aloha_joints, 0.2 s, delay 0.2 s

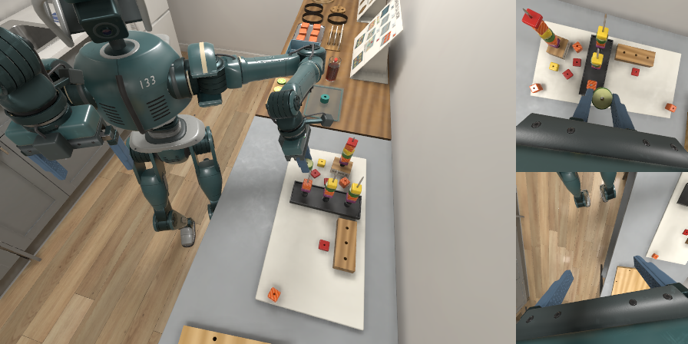R joints 139 8 -108 72 -41 98 -120, 417 -2 1292, 0 0 -100, 0 100 0, 110. L joints 91 94 -76 128 -104 104 94, 337 457 1088, 18 34 -92, 89 -45 0, 32. Torso joints 438. Base. Camera 742 250 1659, -57 9 -81, 18 98 -1
[1.585, 1.636, -1.335, 2.239, -1.820, 1.808, 1.636, 0.29, 2.433, 0.131, -1.884, 1.254, -0.714, 1.705, -2.100, 1.00, 0.438, 0.000, 0.000, 0.000]

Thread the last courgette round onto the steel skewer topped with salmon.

[1.573, 1.726, -1.333, 2.304, -1.807, 1.786, 1.618, 0.27, 2.433, 0.131, -1.884, 1.254, -0.715, 1.705, -2.100, 1.00, 0.438, 0.000, 0.000, 0.000]
